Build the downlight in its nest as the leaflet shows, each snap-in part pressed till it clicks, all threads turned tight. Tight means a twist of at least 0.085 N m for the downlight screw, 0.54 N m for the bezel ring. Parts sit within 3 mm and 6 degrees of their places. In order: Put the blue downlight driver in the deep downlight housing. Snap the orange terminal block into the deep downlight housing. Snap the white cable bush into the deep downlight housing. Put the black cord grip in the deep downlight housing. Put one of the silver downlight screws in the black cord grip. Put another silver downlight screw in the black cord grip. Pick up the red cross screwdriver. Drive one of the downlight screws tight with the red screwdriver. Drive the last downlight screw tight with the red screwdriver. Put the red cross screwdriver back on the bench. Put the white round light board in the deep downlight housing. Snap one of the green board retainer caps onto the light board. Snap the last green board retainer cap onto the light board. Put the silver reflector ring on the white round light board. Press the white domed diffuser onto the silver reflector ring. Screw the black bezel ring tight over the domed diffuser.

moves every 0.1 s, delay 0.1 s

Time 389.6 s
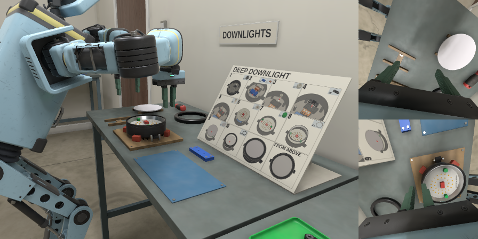C517 R488554483500600500414500449019e472506408 L438554547500600500570500571092e390489607

hold
hold
hold
R497502510500510500540 L501501505500490500508
R494503521500522500540 L502503511500478500500
R492505533500533500540 L503505518500467500500
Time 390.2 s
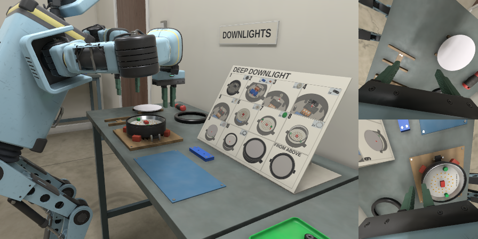C517 R487555485500600500411500454023e473506409 L438554548500600500566500575092e390489607

R490506541501541500540 L503506522500459500500
R489506544501545500540e520490541 L504507524500455500500
R488507544500546500534 L504506524500454500500e491495508
R488506545500546500500 L504506523500453500500e491493507
R488507545501547500500 L504506524500453499500
